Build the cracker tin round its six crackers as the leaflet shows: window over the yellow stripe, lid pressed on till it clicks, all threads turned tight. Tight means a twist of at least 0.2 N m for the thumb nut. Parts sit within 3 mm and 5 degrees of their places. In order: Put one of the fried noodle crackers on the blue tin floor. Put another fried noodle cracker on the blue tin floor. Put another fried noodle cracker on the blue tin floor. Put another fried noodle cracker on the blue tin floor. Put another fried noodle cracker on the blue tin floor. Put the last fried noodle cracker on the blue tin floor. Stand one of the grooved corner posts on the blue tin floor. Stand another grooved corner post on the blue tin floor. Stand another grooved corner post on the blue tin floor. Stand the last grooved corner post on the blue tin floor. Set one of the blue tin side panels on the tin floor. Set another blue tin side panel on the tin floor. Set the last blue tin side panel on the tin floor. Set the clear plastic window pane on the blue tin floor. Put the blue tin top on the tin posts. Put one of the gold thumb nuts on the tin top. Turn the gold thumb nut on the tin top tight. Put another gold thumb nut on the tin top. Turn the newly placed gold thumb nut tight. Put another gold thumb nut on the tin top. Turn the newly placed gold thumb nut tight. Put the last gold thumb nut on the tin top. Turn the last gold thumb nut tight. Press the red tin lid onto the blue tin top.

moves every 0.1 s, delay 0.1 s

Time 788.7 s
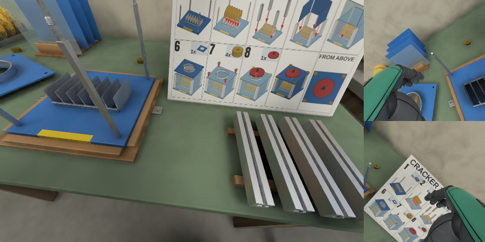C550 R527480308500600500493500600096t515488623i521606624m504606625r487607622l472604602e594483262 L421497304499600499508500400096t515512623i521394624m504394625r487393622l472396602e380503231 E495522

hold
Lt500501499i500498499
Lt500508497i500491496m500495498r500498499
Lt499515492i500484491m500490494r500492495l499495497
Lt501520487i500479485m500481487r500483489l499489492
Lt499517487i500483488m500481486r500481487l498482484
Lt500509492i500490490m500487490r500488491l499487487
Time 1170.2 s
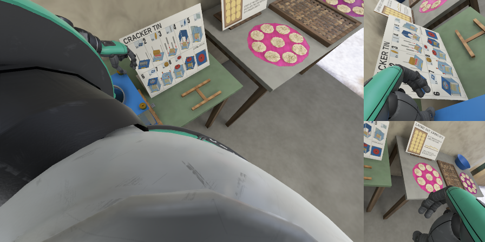C569 R612537276499600501507499600031t515524624i523570625m507570625r490540566l478539559e608513171 L442607349501600499429500429026t518471623i524430625m506430625r490460566l480465559e394491294 E531569

L483501504
L485501509
L488501514
L494501517
L501500518
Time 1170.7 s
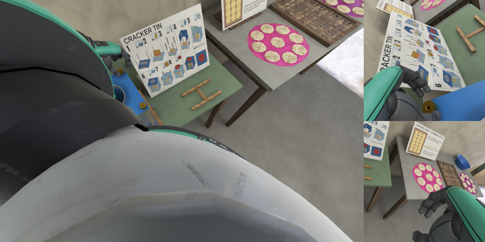C569 R612537276499600501507499600031t515524624i523570625m507570625r490540566l478539559e609513171 L437607352501600498429499429039t518484625i524430625m506430625r490460566l480465559e396490296 E531569

L508500514
L513500509
L515499502
L515499496
L513499490
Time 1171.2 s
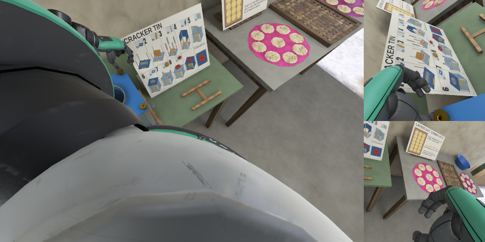C569 R612537275499600501507499600031t515524624i523570625m507570625r490540566l478539559e609513170 L441608356501600498429499429033t510478624i524430625m506430625r490460566l480465559e397491299 E531569

L509500485
L503501484
L497501484
L491501487
L486501491
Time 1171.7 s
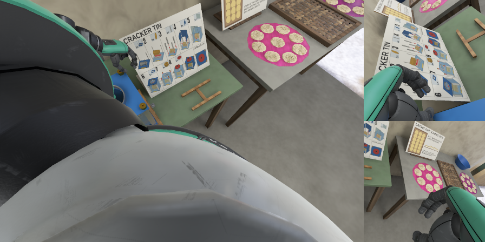C569 R612537275499600501507499600031t515524624i523570625m507570625r490540566l478539559e608513170 L443607350501600499429500430026t516471623i524430625m506430625r490460566l480465559e394492294 E531569

L483501498
L483501504
L485501510
L488500515
L494500517
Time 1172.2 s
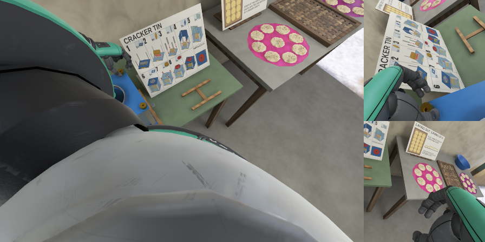C569 R612537276499600501507499600031t515524624i523570625m507570625r490540566l478539559e609513171 L437607351501600498429500429037t521482625i524430625m506430625r490460566l480465559e395490295 E531569

L502500517
L508500513
L513499508
L515499502
L516499496
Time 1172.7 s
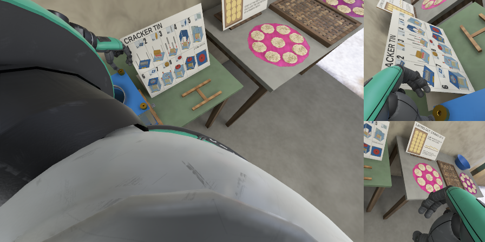C569 R612537275499600501507499600031t515524624i523570625m507570625r490540566l478539559e609513170 L440608356501600498429499429035t510480624i524430625m506430625r490460566l480465559e397490299 E531569

L513500490
L510500486
L503501484
L497501484
L490501487
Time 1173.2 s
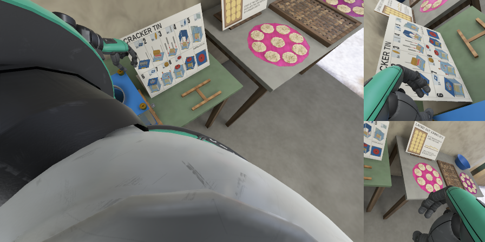C569 R612537275499600501507499600031t515524624i523570625m507570625r490540566l478539559e608513170 L444607351501600499429500430026t514471623i524430625m506430625r490460566l480465559e394492295 E531569

L486501492
L483501498
L483501502
L484501501
L487501499
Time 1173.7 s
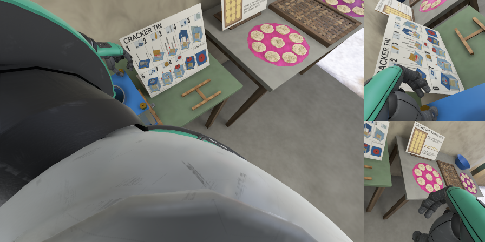C569 R612537276499600501507499600031t515524624i523570625m507570625r490540566l478539559e608513171 L439607349501600498429500429031t521476624i524430625m506430625r490460566l480465559e394490293 E531569

L493500499
hold
hold
L500500499
hold
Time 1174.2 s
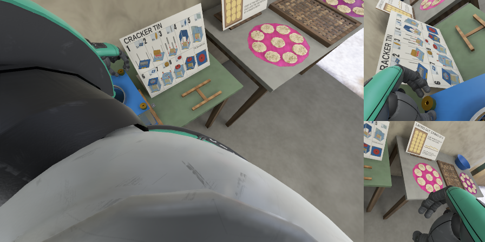C569 R612537275499600501507499600031t515524624i523570625m507570625r490540566l478539559e609513170 L436608348501600498429500429032t515477624i524430625m506430625r490460566l480465559e394490292 E531569

hold
hold
L503500504
L504499508
L502499511
L498499513
